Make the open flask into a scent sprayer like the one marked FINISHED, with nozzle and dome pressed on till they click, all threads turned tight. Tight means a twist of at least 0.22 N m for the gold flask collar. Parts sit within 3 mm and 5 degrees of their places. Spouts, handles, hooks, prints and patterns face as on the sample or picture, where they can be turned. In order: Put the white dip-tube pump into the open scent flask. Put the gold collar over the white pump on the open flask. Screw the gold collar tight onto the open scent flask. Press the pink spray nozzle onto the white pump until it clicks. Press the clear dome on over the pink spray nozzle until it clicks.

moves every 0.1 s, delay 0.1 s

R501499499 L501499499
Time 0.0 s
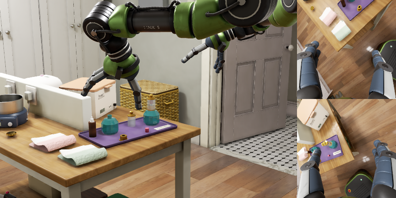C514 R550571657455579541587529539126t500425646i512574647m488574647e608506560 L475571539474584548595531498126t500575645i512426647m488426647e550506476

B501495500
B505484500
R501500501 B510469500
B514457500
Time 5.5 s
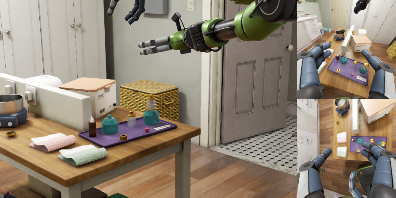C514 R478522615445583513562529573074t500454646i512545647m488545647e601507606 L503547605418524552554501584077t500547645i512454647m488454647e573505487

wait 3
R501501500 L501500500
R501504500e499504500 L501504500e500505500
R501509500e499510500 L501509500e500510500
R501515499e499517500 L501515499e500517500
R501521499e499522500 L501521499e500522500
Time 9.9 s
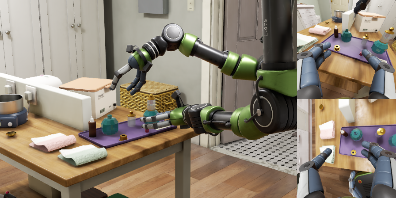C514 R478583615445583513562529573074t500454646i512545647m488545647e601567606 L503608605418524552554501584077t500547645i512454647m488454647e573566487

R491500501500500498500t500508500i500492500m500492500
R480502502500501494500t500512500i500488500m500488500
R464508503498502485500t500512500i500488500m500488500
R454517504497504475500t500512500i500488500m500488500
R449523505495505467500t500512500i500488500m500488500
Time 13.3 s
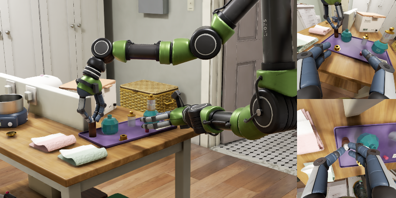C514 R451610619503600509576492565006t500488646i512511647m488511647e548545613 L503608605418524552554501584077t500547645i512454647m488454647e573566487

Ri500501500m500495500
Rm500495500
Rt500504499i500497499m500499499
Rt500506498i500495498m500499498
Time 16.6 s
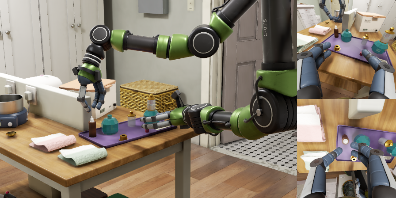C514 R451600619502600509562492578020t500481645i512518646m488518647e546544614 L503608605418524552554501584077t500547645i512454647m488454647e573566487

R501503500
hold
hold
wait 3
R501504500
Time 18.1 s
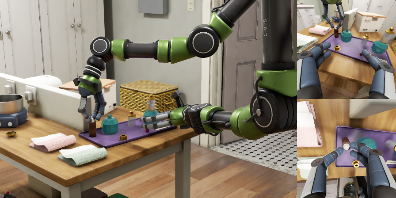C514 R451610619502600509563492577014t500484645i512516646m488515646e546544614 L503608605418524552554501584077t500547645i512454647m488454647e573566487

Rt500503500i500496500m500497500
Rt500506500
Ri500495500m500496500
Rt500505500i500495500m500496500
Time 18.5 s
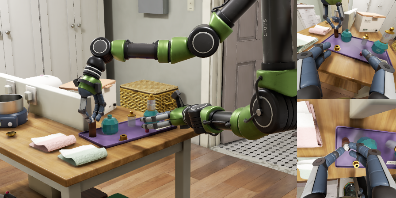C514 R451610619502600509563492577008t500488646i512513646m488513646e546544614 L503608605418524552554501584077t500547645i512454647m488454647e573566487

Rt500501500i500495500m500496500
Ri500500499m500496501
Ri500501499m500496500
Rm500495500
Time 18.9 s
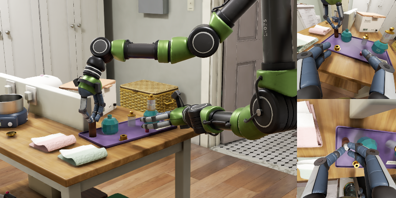C514 R451610619502600509563492577005t500488646i512511647m488509647e546544614 L503608605418524552554501584077t500547645i512454647m488454647e573566487

Rt500504498i500497499m500499499
Rt500506498i500495499m500499499
hold
hold
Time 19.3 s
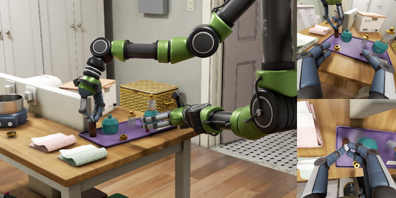C514 R451610619502600509563492577002t500490646i512511646m488506646e546544614 L503608605418524552554501584077t500547645i512454647m488454647e573566487

hold
R502498500497500500500t500505498i500495499m500499500
R501498501494500501500i500494498m500499499
R501498501t500506498
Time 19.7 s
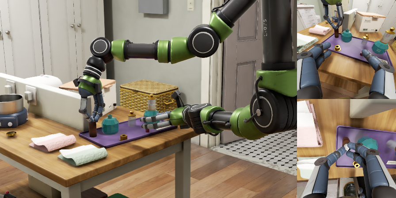C514 R451610619502600507563493577001t500490646i512511647m488505646e546544614 L503608605418524552554501584077t500547645i512454647m488454647e573566487

R501498501t500505498i500495498
hold
Rt500502499m500501501
hold
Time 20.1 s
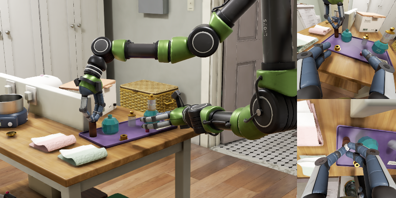C514 R451610619501600504564497577000t500491645i512511647m488505645e546544615 L503608605418524552554501584077t500547645i512454647m488454647e573566487

hold
R501489500500499500500
R501478500500497500500
R501467500500494500500
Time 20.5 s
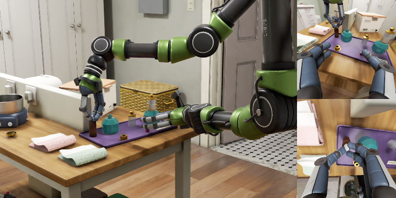C514 R451608619501600504563497578001t500490645i512511647m488506646e546544615 L503608605418524552554501584077t500547645i512454647m488454647e573566487

R501461500500491500500
R504457501500489500500
R508455504501487500500
R520459512502486500500
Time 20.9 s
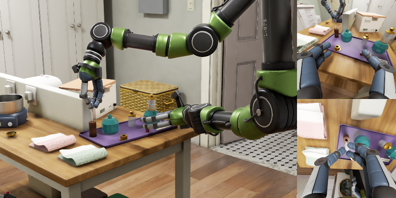C514 R451596619500600504555497583001t500490645i512511647m488506646e546544616 L503608605418524552554501584077t500547645i512454647m488454647e573566487

R532466519503485500500
R538483523503486500500
R536498522503488499500t500504499
R527511516502491499500i500494498m500499500
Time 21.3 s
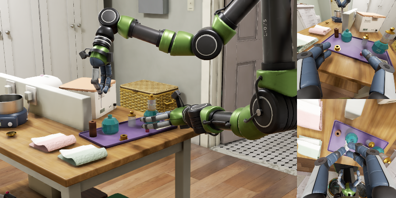C514 R461586625499600507541494591001t500490645i512511647m488506646e550547618 L503608605418524552554501584077t500547645i512454647m488454647e573566487

R516515509502494499500
R507512504t500502499i500495498m500501500
Rm500501500
hold
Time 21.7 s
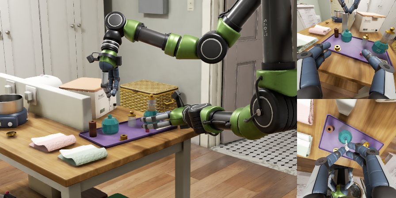C514 R466590629499600509534492594001t500490646i512511647m488505646e554550618 L503608605418524552554501584077t500547645i512454647m488454647e573566487

Rt500503499
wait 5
R502503500498500502500
R503508500497500503500
R503515500497500503500
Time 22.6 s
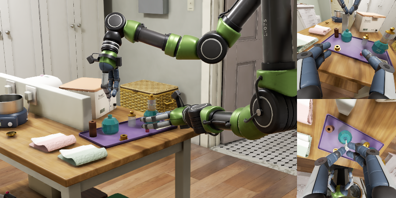C514 R466591629499600508534492594001t500490646i512511647m488506646e555550619 L503608605418524552554501584077t500547645i512454647m488454647e573566487

R502519500
R501522500
R501523500
R501523500
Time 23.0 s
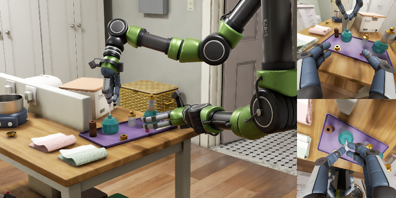C514 R466597629496600506534496594001t500490646i512511647m488506646e557551619 L503608605418524552554501584077t500547645i512454647m488454647e573566487

R501523500
R501520500
R501517499
hold
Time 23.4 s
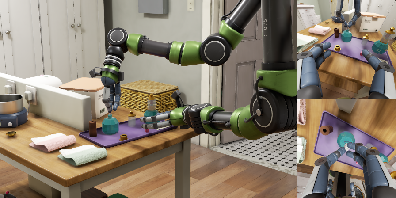C514 R466604629496600506534496594001t500490646i512511647m488506646e558552619 L503608605418524552554501584077t500547645i512454647m488454647e573566487

R501505499
hold
hold
hold
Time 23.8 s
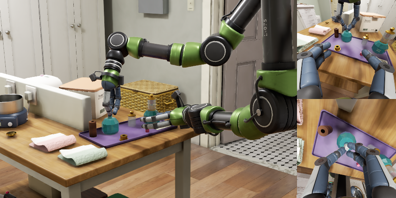C514 R466607629496600506534496594001t500490646i512511646m488506646e558552619 L503608605418524552554501584077t500547645i512454647m488454647e573566487

hold
Rt500502499i500496499
Rt500501500i500499500
Rt500499500i500501500m500501500
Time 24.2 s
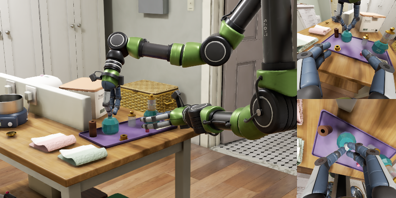C514 R466607629496600506534496594001t500490646i512511647m488506646e558552618 L503608605418524552554501584077t500547645i512454647m488454647e573566487

Rt500498500i500502500m500503500
Rt500496500i500503500m500504500
Rt500495500i500504500m500505500
R500499500t500493500i500506500m500508501
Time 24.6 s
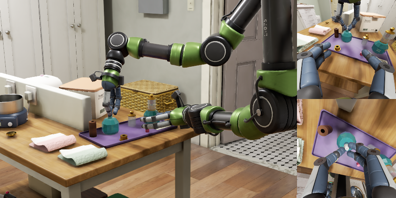C514 R466607629496600506534496594006t500488646i512513647m488508646e558552618 L503608605418524552554501584077t500547645i512454647m488454647e573566487

Rt500495500i500503500m500507501
hold
hold
hold
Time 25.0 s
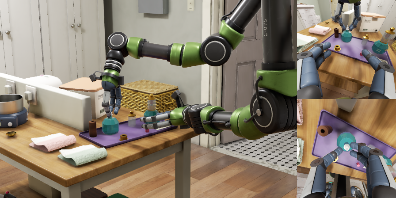C514 R466607629496600506534496594018t500481646i512517647m488516647e558552619 L503608605418524552554501584077t500547645i512454647m488454647e573566487

Rm500501500
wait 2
R501490500t500493500i500508500m500508500
R501480499t500492500
R504474494500501500500
R508476487m500503500
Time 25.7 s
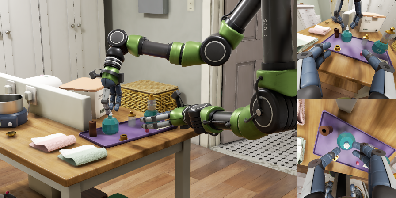C514 R466604629496600506534496594031t500475646i512523647m488523647e558552619 L503608605418524552554501584077t500547645i512454647m488454647e573566487

R514489476499502499500
R519504466499503498500
R523520461498504497500
R523529461499504496500
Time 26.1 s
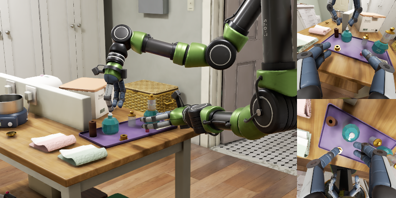C514 R471601621498600505537496593035t500473646i512525647m488525647e561555616 L503608605418524552554501584077t500547645i512454647m488454647e573566487

R520533468499503497500
R515533475499502498500
R510529484
R506523490499501499500
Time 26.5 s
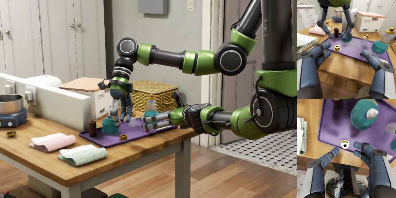C514 R477612610501600504540496592035t500473646i512525647m488525647e568559611 L503608605418524552554501584077t500547645i512454647m488454647e573566487

R503513495
R502506498
hold
R501500500
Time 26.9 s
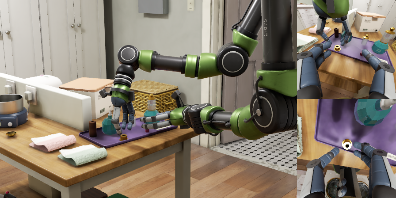C514 R478616609502600503540496591035t500473646i512525647m488525647e569559610 L503608605418524552554501584077t500547645i512454647m488454647e573566487

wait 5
R500503500
R500507500
R500511501
R501512501t500502500i500499500m500499500
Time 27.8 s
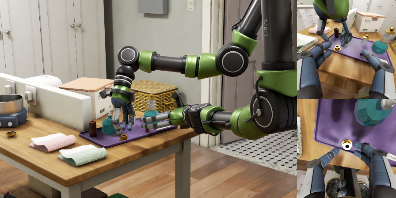C514 R478617609502600503540496591035t500473646i512525647m488525647e569559610 L503608605418524552554501584077t500547645i512454647m488454647e573566487

R501512501t500506498i500495499m500496499
R501510500t500502500i500499500m500499500
R501507500i500499500m500499500
hold
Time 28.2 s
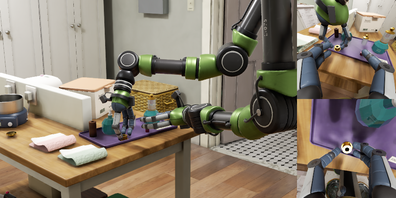C514 R478622609502600503540496591029t500477645i512523646m488523646e569559610 L503608605418524552554501584077t500547645i512454647m488454647e573566487

hold
Rt500505500i500496500m500496500
Rt500506500i500495500m500495500
Rt500506500i500495500m500495500
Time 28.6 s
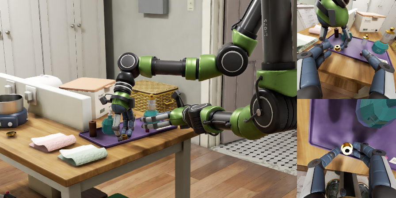C514 R478623609502600503540496591028t500477646i512522647m488522647e569559610 L503608605418524552554501584077t500547645i512454647m488454647e573566487

Rt500506500i500495500m500495500
Rt500506500i500495500m500495500
Rt500501500i500495500m500499500
Rt500507497i500495498m500495498
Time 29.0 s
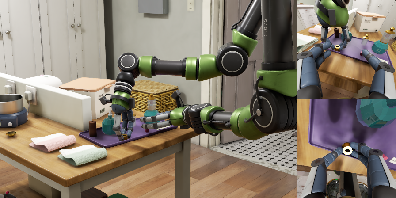C514 R478623609502600503540496591017t500483646i512517647m488517647e569559610 L503608605418524552554501584077t500547645i512454647m488454647e573566487

Rt500513494i500491496m500490496
hold
hold
hold
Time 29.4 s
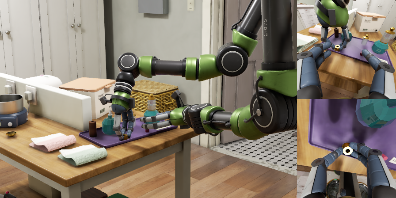C514 R478623609502600503540496591014t500485645i512515646m488517647e569559610 L503608605418524552554501584077t500547645i512454647m488454647e573566487

R500487500500498501500 L492503505t500501500
R499474502500495501500 L482507512
R494458510501489501500 L469512520
R488449520501483500500 L460515526
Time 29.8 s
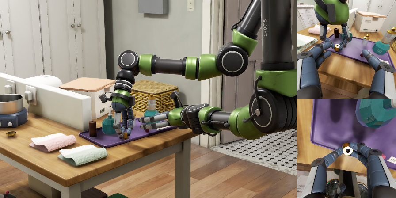C514 R477619609501600503539496592014t500485645i512515646m488517647e569559610 L501609606418524552554501584077t500548646i512454647m488454647e572566489

R481445530501479500500 L454517530
R477448536500477499500t500512495i500491497m500489496 L453517530
R476456538500479499500t500513494i500490496m500488495 L456515528
R477467537500483500500 L462512524
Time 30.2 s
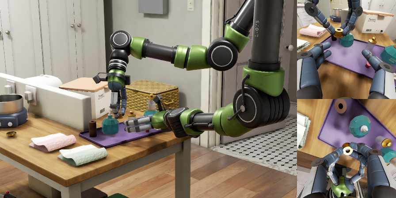C514 R472603617500600505518496598014t500485645i512515646m488517647e560554614 L487614616418524552554501584077t500548646i512454647m488454647e565568504

R483484529500488500500t500513495 L469509520
R489498519500492500500 L474507517
R495504510 L476506515
R498503504 L477506514
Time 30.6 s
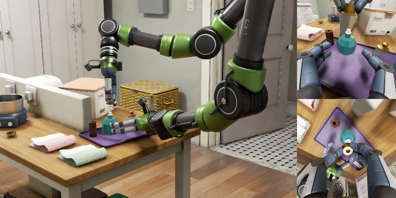C514 R465596628500600504502496600014t500485645i512515646m488517646e549546620 L475618623418524552554501584077t500548646i512454647m488454647e556566516

L480505513
L482504511500499500500
L489503507
L494501503
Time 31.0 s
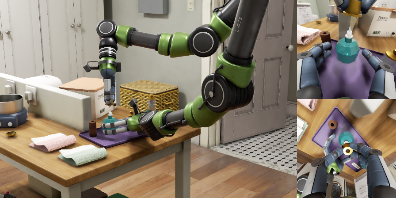C514 R465597629500600504500496600014t500485645i512515646m488517646e548545621 L468620628418524552554501584077t500548646i512454647m488454647e549564524

hold
Lt500496500i500504500m500504500
Lt500495500i500505500m500505500
Lt500495500i500505500m500505500
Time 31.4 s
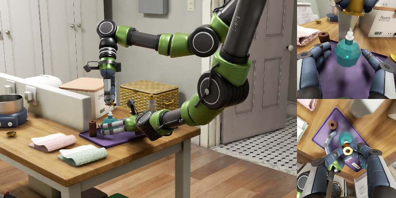C514 R465597629500600504500496600014t500485645i512515646m488517646e548545621 L466621629418524552553501585076t500547646i512454647m488454647e548563526

Lt500495500i500505500m500505500
Lt500495500i500505500m500505500
Lt500495500i500505500m500505500
Lt500499500i500505500m500505500
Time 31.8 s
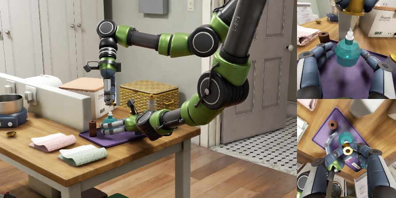C514 R465597629500600504500496600014t500485645i512515646m488517646e548545621 L466621629418524552553501585064t500541646i512461647m488461647e548563526

Lt500501500i500505500m500505500
Li500505500m500505500
Lt500495500i500502500m500502500
Lt500487498i500506499m500506499
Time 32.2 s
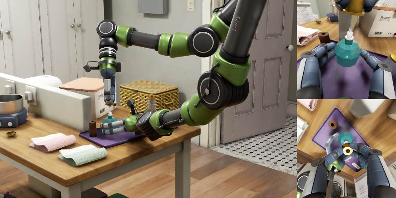C514 R465597629500600504500496600014t500485645i512515646m488517646e548545621 L466621628418524551553501585059t500541646i512465647m488465647e548563526

Lt500480496i500510498m500510498
Lt500481496i500512497m500513497
Lt500481496i500515497m500515497
hold
